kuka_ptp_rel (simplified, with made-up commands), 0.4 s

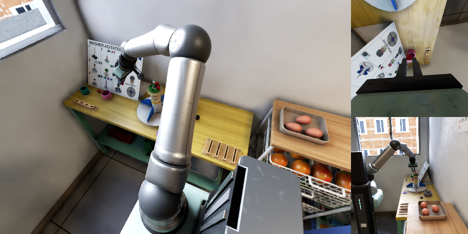R joints 89 42 56 96 -23 35 -28, 492 -421 194, 50 -4 -87, 7 100 0, 15. Torso joints 426. Camera -37 80 712, 25 -58 -77, -92 -40 0

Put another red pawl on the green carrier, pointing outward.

PTP_REL {A1 18.07, A2 -4.43, A3 9.98, A4 5.49, A5 5.95, A6 5.43, A7 -11.69}
GRIP(9.9)
